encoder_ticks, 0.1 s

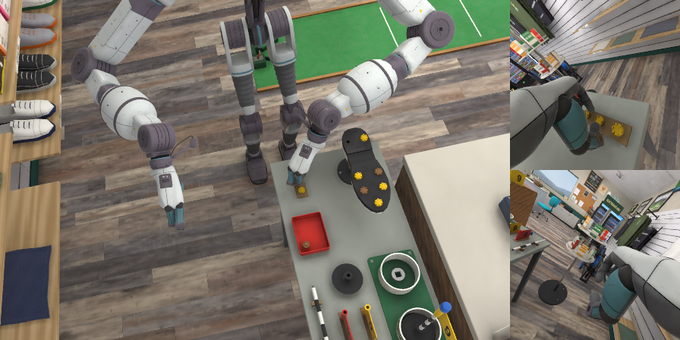R joints 16 53 -8 118 20 -56 39, 664 -414 991, 36 -6 -93, 93 -7 37, 13, tips 24 35 134, 26 82 136, 9 54 93. L joints 55 41 -80 114 27 -50 37, 526 -12 796, 3 -3 -100, -71 70 -5, 13, tips 24 -35 133, 26 -82 135, 9 -54 93. Torso joints 547. Base. Camera 1260 -233 2255, -48 5 -88, 25 97 -8
2226,2651,1952,3393,2272,1413,2496,13,24,35,134,26,82,136,9,54,93,2670,2512,1137,3341,2350,1477,2466,13,24,-35,133,26,-82,135,9,-54,93,547,0,0,2048

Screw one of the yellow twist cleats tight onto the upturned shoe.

2226,2652,1952,3393,2272,1413,2496,13,24,35,134,25,81,136,9,54,92,2664,2507,1136,3335,2341,1480,2468,13,24,-35,133,26,-81,135,9,-54,93,547,0,0,2048
